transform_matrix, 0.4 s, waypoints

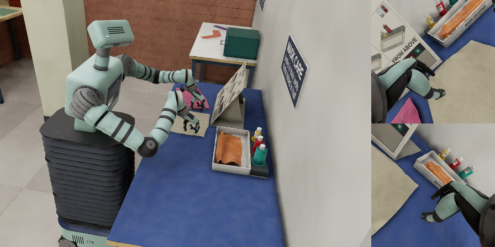R 506 39 66, -7 10 -99, 100 -6 -7, 26, tips 13 12 105, 13 66 105, 6 36 62. L 512 259 67, -8 -10 -99, -100 6 8, 27, tips 12 -12 104, 12 -66 105, 6 -36 62. Base. Camera 606 -1235 911, -9 84 -53, 99 15 7
right matrix: 0.062 0.996 -0.068 0.506 0.994 -0.055 0.098 0.039 0.093 -0.074 -0.993 0.066; gripper: 0.026; thumb: 0.013 0.012 0.105; index: 0.013 0.066 0.105; middle: 0.006 0.036 0.062
left matrix: -0.047 -0.995 -0.083 0.512 -0.993 0.056 -0.102 0.259 0.106 0.078 -0.991 0.067; gripper: 0.027; thumb: 0.012 -0.012 0.104; index: 0.012 -0.066 0.105; middle: 0.006 -0.036 0.062
base: 0.000 0.000 0.000

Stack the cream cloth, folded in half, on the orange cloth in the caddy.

right matrix: 0.071 0.997 0.000 0.452 0.993 -0.071 0.095 0.102 0.095 -0.007 -0.995 0.054; gripper: 0.031; thumb: 0.013 0.008 0.105; index: 0.013 0.071 0.105
left matrix: -0.077 -0.997 -0.020 0.460 -0.992 0.079 -0.097 0.328 0.098 0.013 -0.995 0.054; gripper: 0.031; thumb: 0.012 -0.008 0.104; index: 0.012 -0.071 0.105
